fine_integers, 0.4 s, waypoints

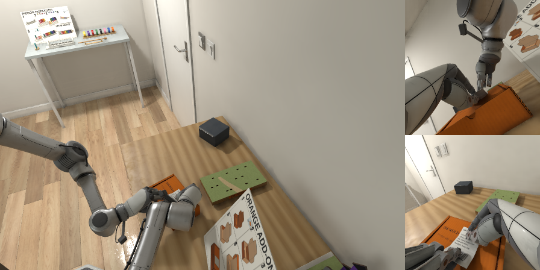R 649 -14 75, -22 64 -74, 95 33 0, 0, tips 17 41 134, 18 60 136, 7 47 81, -11 44 71. L 584 -20 83, 80 9 -59, -58 -6 -81, 0, tips 18 -45 133, 19 -57 135, 7 -49 68, -11 -47 60. Base. Camera 497 -608 908, 30 69 -66, 90 -43 -4
64854,-1400,7456,-14400,-20221,-5610,0,1697,4116,13446,1787,5986,13574,658,4710,8058,-1080,4358,7111,58442,-1953,8283,-17276,15504,-7877,0,1763,-4460,13340,1874,-5673,13513,685,-4886,6768,-1095,-4678,6016,0,0,0

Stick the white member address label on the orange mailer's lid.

64843,-1413,6654,-14419,-20242,-5610,3,1694,3992,13428,1687,6086,13574,732,4709,8016,-1079,4359,7120,58488,-1951,8751,-17275,15514,-7865,0,1757,-4329,13341,1854,-5775,13511,681,-4888,6760,-1094,-4685,6018,5,2,-1
